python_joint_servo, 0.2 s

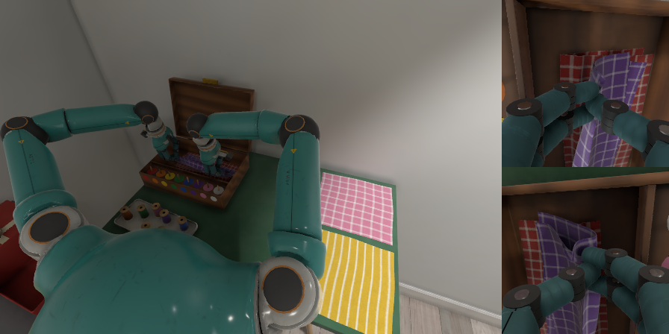R joints 139 31 -94 87 -85 77 94, 535 67 856, 25 -4 -97, -95 15 -26, 0, tips 0 4 141, 12 5 146, -12 5 143. L joints 126 83 -91 108 -87 72 45, 565 257 859, 26 -4 -97, 96 -15 26, 0, tips 0 9 143, 12 3 144, -12 1 145. Torso joints 333. Base. Camera -78 -223 1479, 71 19 -68, 24 -97 -3
right.servo_j([2.423, 0.542, -1.644, 1.521, -1.475, 1.350, 1.633])
right.gripper.move(0.000)
right.move_thumb(0.000, 0.004, 0.141)
right.move_index(0.012, 0.005, 0.146)
right.move_middle(-0.012, 0.005, 0.143)
left.servo_j([2.197, 1.453, -1.580, 1.890, -1.522, 1.253, 0.777])
left.gripper.move(0.000)
left.move_thumb(0.000, 0.009, 0.143)
left.move_index(0.012, 0.003, 0.144)
left.move_middle(-0.012, 0.001, 0.145)
torso.move(0.333)
base.move(0.000, 0.000, 0.000)

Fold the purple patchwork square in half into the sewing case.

right.servo_j([2.424, 0.544, -1.644, 1.525, -1.474, 1.350, 1.635])
right.move_thumb(0.000, 0.015, 0.133)
right.move_index(0.012, -0.009, 0.138)
right.move_middle(-0.012, -0.003, 0.139)
left.servo_j([2.196, 1.454, -1.580, 1.890, -1.522, 1.253, 0.776])
left.move_thumb(0.000, -0.007, 0.134)
left.move_index(0.012, 0.013, 0.137)
left.move_middle(-0.012, 0.012, 0.138)
